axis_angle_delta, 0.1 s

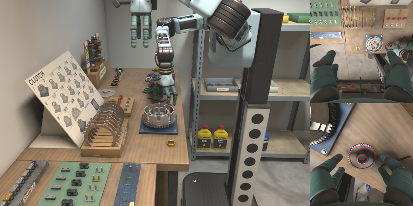R 335 106 46, 0 0 -100, 62 -79 0, 84, tips 19 -50 131, 19 50 131, -19 50 131, -19 -50 131. L 404 381 386, 0 0 -100, 0 -100 0, 112, tips 19 66 131, 19 -66 131, -19 -66 131, -19 66 131. Base. Camera 304 1255 561, 6 -91 -42, -100 -7 0

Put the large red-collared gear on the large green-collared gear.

right position: 0.1 -0.1 -0.4; gripper: 8.4; thumb: 0.0 0.0 0.0; index: 0.0 0.0 0.0; middle: 0.0 0.0 0.0; ring: 0.0 0.0 0.0
left position: 0.0 0.0 0.0
base: 0.0 0.0 0.0
